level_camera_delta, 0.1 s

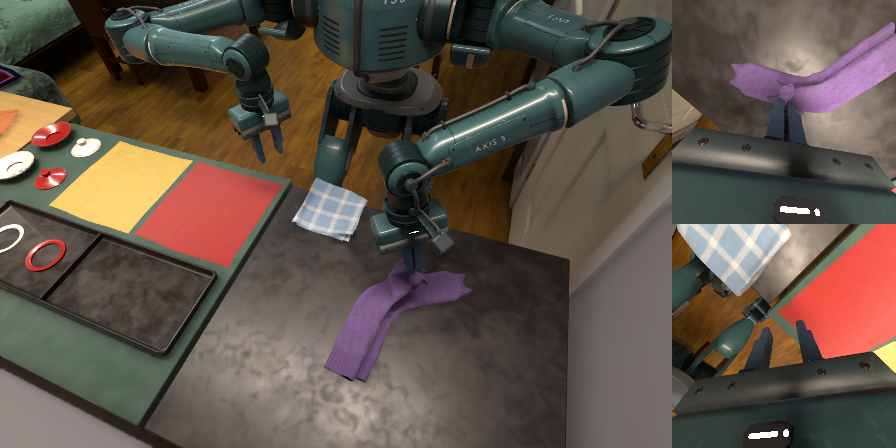R -170 530 605, 0 100 -1, -78 -1 -63, 34. L 106 563 333, 15 98 -15, -97 12 -22, 3. Base. Camera 1414, -4 79 61, 100 5 0

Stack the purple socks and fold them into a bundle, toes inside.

R500500500 L528529506499483496497 B500500500
